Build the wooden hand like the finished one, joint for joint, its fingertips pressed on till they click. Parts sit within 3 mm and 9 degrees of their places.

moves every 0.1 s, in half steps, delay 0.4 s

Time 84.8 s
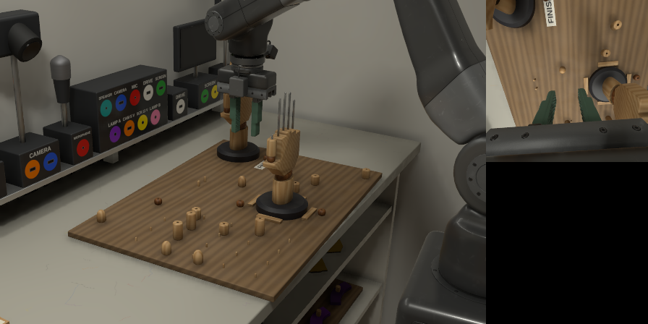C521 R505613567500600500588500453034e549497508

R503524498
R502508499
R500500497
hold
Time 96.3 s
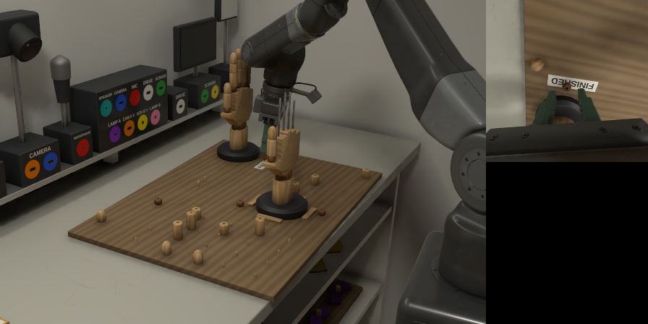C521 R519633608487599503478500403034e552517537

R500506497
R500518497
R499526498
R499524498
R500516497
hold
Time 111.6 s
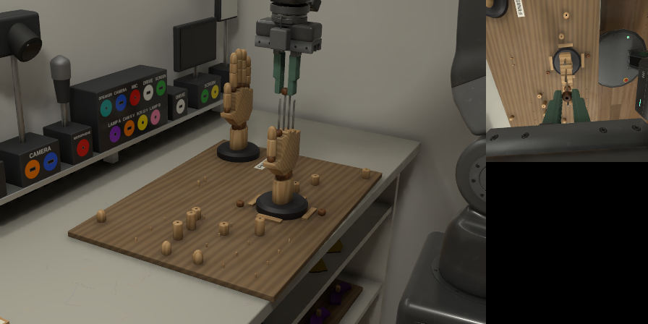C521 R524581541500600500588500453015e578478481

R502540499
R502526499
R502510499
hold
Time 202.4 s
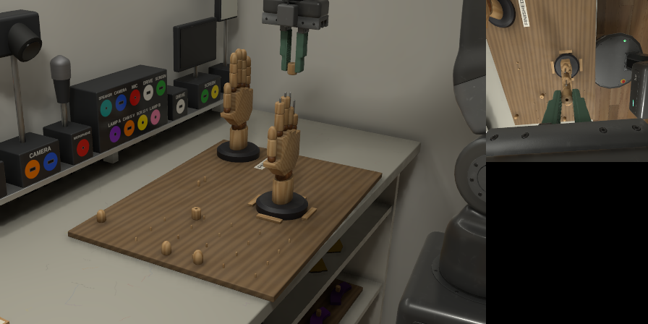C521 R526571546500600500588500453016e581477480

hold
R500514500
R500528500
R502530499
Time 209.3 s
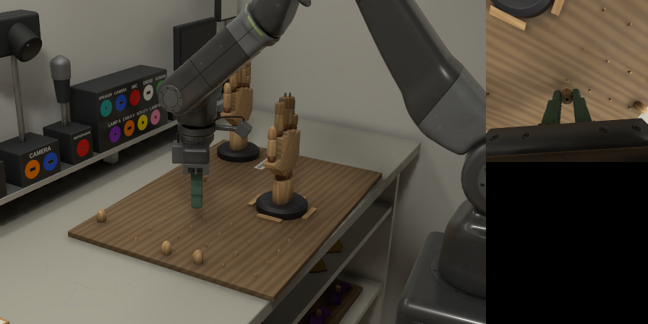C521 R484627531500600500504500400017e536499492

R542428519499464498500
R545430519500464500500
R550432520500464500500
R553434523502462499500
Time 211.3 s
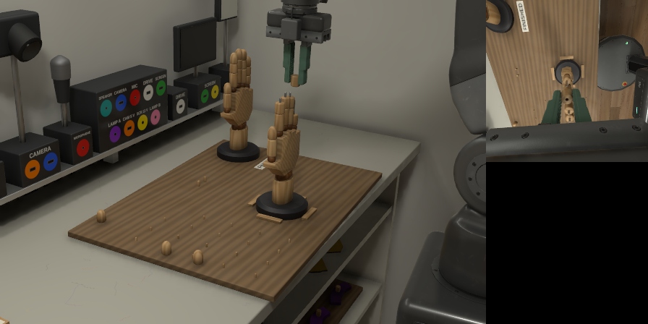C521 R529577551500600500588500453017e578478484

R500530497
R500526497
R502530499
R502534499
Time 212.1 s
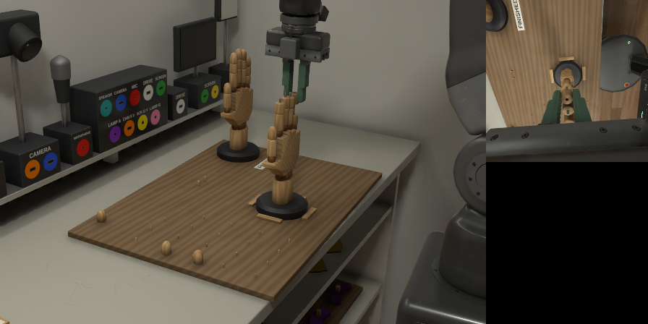C521 R529587551500600500588500453017e575479487

hold
hold
R500498497500500500517
hold
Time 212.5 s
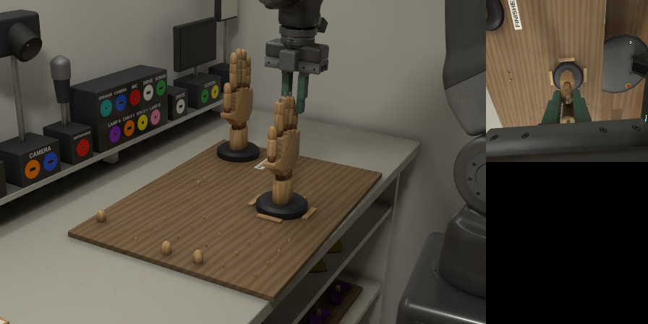C521 R529591551500600500588500453017e573480488

hold
hold
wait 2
R502496499
R502482499
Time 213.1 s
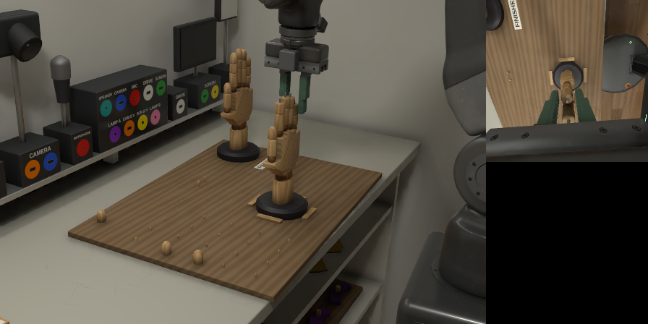C521 R528591551500600500588500453034e573480488

R501466502
R502458513
R503462528
R505488549
R506518571
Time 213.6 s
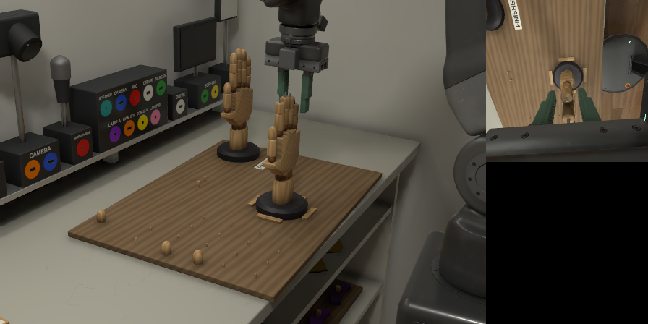C521 R528588551500600500588500453034e575479487

R506540581
R505552582
R506558581
R508560580
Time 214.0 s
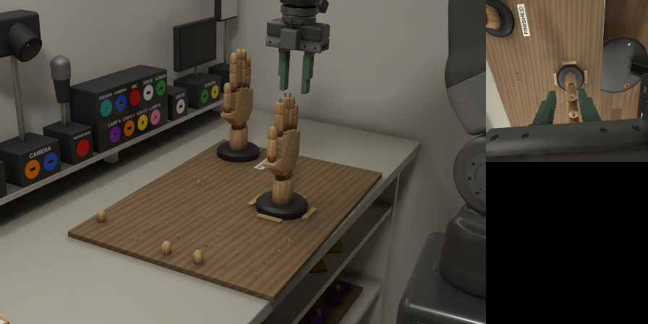C521 R529583559500600500588500453034e572481493

R506560581
R505560579
R507560578
R507558578
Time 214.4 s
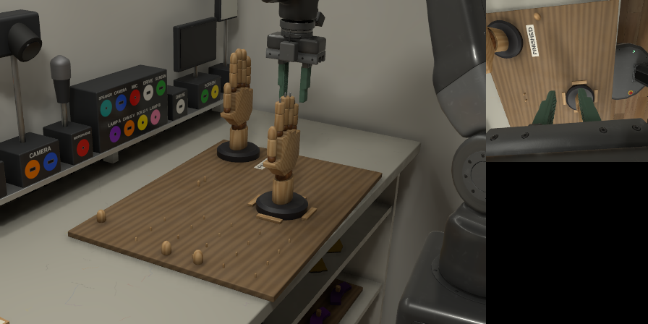C521 R530595578500600499588500453034e565490509

R507558578
R507560575
R506564564
R504562548
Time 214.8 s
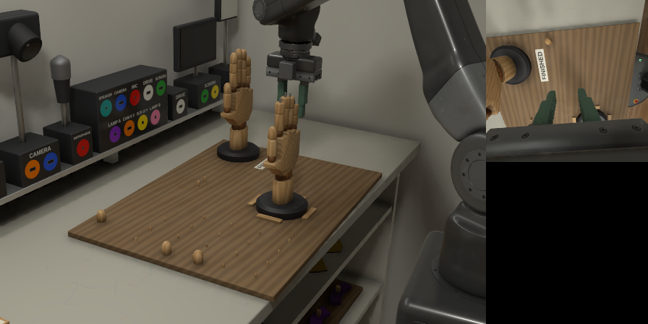C521 R532609596500600499588500453034e560502526

R502548529
R503532510
R502516499
hold
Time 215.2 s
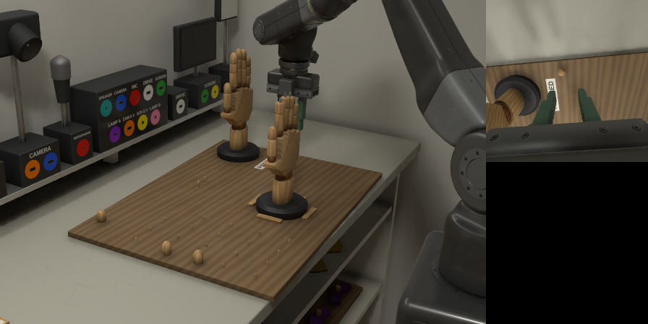C521 R533624612500600499588500453034e557516539

hold
hold
hold
hold
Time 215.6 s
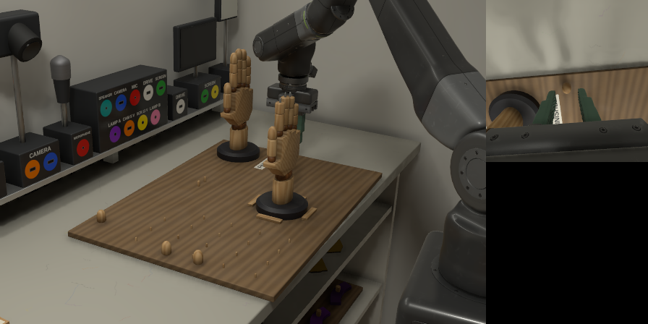C521 R533630615500600500588500453034e556520541

R500496497
R499496496
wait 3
R502514499
R502530499
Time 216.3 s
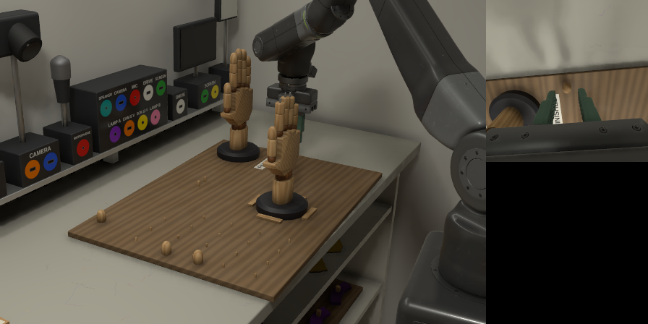C521 R533630615500600500588500453034e556519541

R500534497
R500528497
R500514497
hold
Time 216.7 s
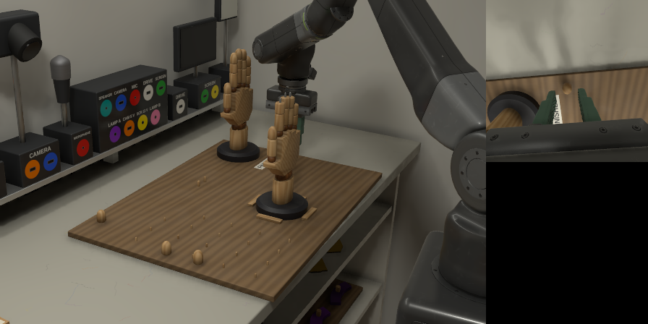C521 R533634615500600500588500453034e555521542

hold
R502498496500500500466
hold
hold
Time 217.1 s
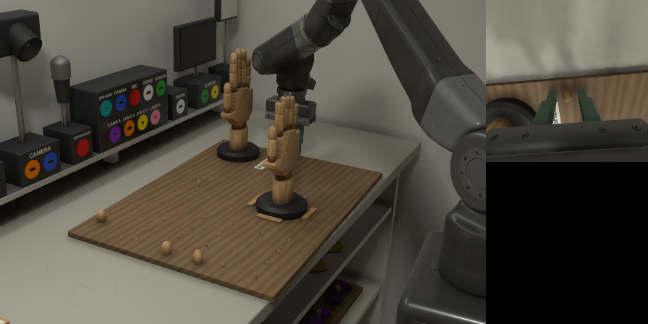C521 R533638615500600500588500453034e554523544

hold
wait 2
R502494499
R500478497
R500458493
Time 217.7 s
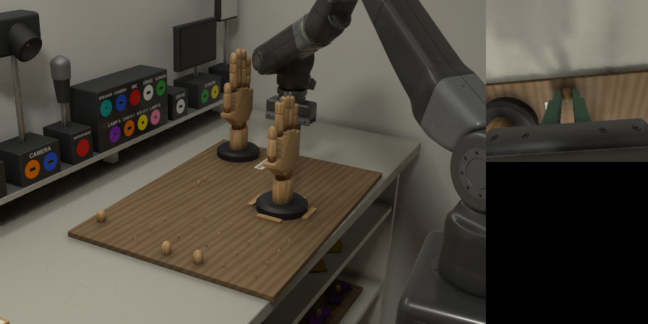C521 R533638615500600500588500453016e554523544

R497434480
R495418464
R493412445
R492416430
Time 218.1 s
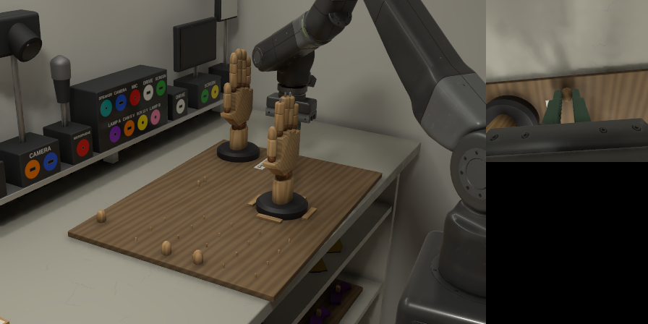C521 R533633614500600500588500453016e555520542

R489424420
R487430414
R488432411
R488434411500500500500
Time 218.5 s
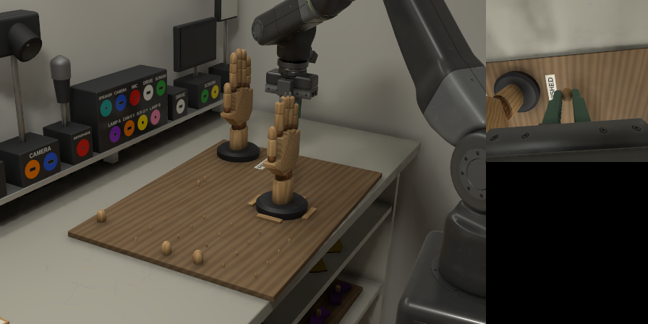C521 R531615603500600500588500453016e558506530

R488434411
R488434411
R488434411
R488434411
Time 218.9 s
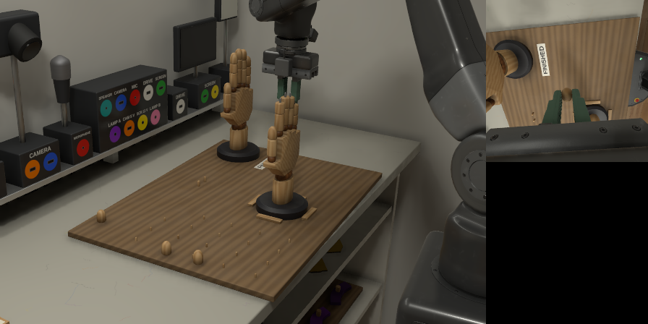C521 R528600584500600500588500453016e562493513

R489434410
R489434410
R488436411
R486440412
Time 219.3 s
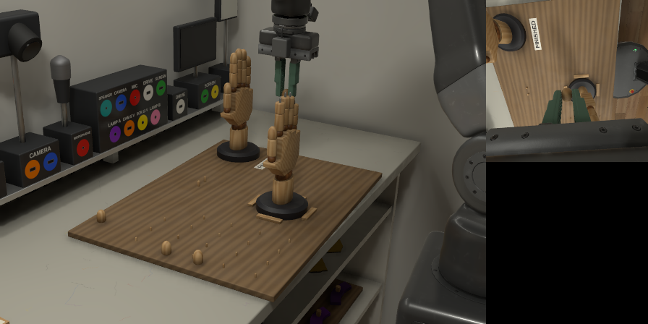C521 R525585565500600501588500453016e569483495

R489456423
R491476439
R494502462
R497518482
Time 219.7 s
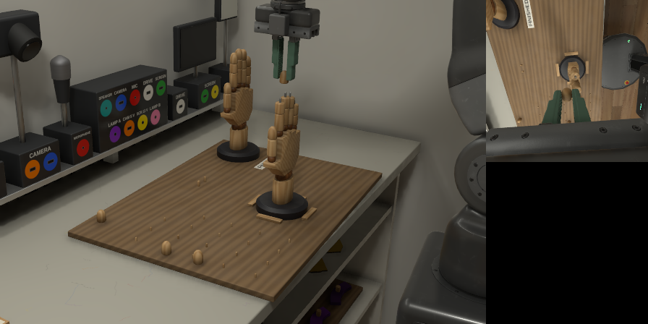C521 R522571545500600501588500453016e579477480

R501516494
hold
hold
hold
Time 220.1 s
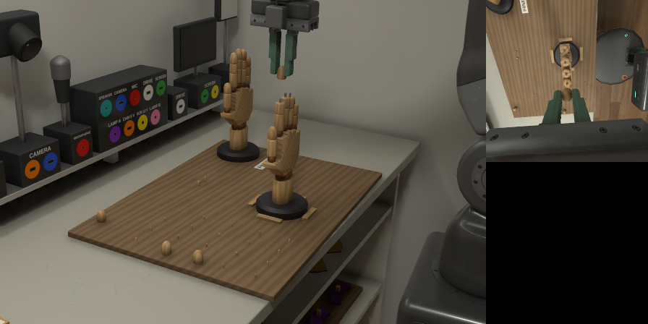C521 R521571536500600500588500453016e582476476

hold
R500500500
hold
R500500500
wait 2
R502512499
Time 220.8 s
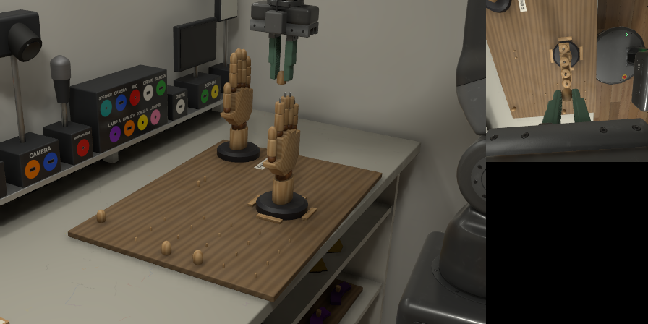C521 R521571536500600500588500453016e582476476

R502526499
R502528499
R502524499
R502522499
R502520499
